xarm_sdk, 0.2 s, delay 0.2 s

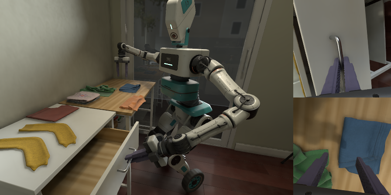R 333 -471 890, 1 0 -100, -77 63 -1, 68. L 540 329 668, 66 -55 -52, -40 32 -86, 10. Base. Camera 706 836 1163, -41 -85 -34, -90 43 3
right.set_servo_cartesian([333.3, -471.0, 890.5, -179.6, 0.3, -129.2])
right.set_gripper_position(452)
left.set_servo_cartesian([540.1, 329.1, 668.3, -121.1, -0.3, -129.4])
left.set_gripper_position(64)
base.move(0.0, 0.0, 0.0)

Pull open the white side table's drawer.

right.set_servo_cartesian([333.1, -470.7, 890.9, -179.5, 0.3, -129.2])
left.set_servo_cartesian([529.4, 342.7, 667.4, -121.6, 0.3, -129.6])
left.set_gripper_position(0)
base.move(0.1, 0.0, 0.0)
